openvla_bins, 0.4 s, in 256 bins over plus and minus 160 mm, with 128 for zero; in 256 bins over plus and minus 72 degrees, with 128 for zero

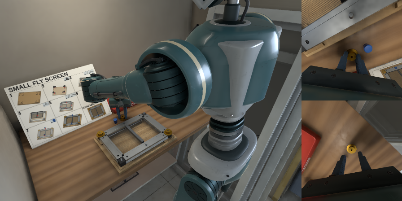R 105 -41 1141, 4 84 54, 100 -1 -5, 38. L -155 86 1062, 4 84 54, -100 2 4, 25. Base. Camera 1479, -4 -84 -54

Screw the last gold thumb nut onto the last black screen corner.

128 128 128 128 128 128 88 128 95 85 128 116 120 33 128 128 128
